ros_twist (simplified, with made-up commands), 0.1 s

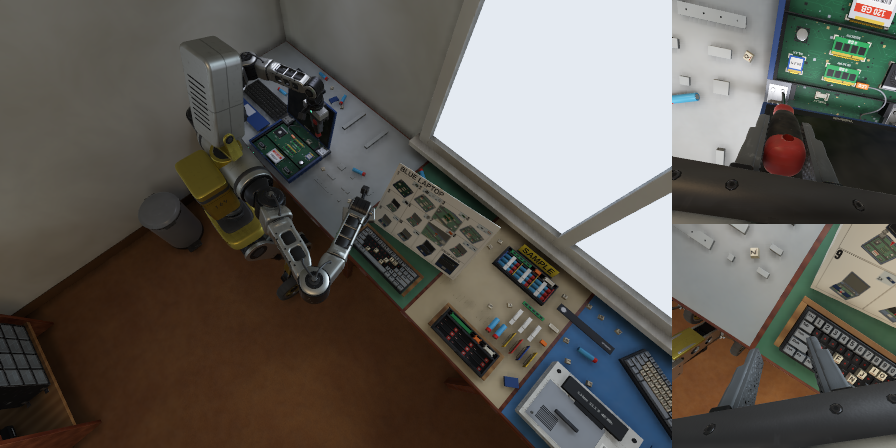R 304 -356 173, 16 20 -97, 76 -65 0, 48. L 443 90 191, -2 1 -100, -4 100 1, 32. Base. Camera -53 -726 1268, 23 34 -91, 79 -61 -2

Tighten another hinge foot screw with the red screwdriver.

right_twist: {linear: {x: 0.000, y: 0.000, z: 0.000}, angular: {x: 0.00, y: 0.00, z: 0.00}}
right_gripper: {position: 0.048}
left_twist: {linear: {x: 0.000, y: 0.000, z: 0.000}, angular: {x: 0.00, y: 0.00, z: 1.95}}
left_gripper: {position: 0.029}
cmd_vel: {linear: {x: 0.000, y: 0.000}, angular: {z: 0.00}}
